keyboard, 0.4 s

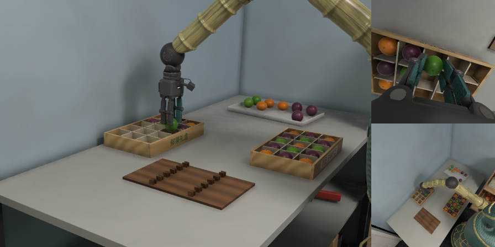R -39 446 1618, 0 100 0, -55 0 -84, 41. Base. Camera 1321, 1 28 96, 100 -3 0

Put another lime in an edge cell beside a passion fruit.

> f22 x3
